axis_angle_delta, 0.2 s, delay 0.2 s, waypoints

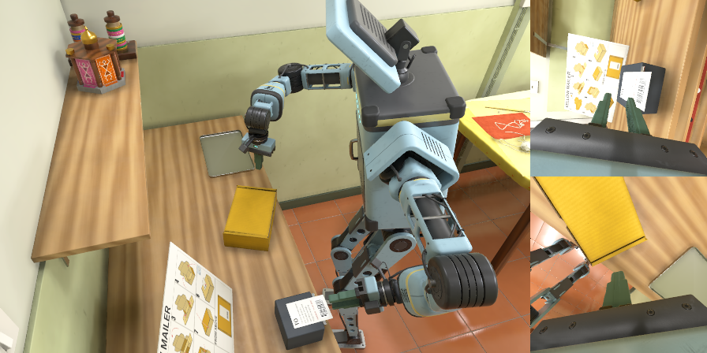R 424 -59 168, 0 1 -100, 96 -28 0, 0. L 162 449 133, 94 8 -34, -34 -5 -94, 27. Base. Camera 297 1010 1095, 7 -74 -67, -100 -9 0

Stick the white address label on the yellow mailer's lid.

right position: 0.5 -1.4 0.4; rotation: 0.00 0.00 -1.00 1.0
left position: -5.5 -1.1 -1.0; rotation: 0.44 -0.71 0.56 0.1
base: 0.0 0.0 0.0
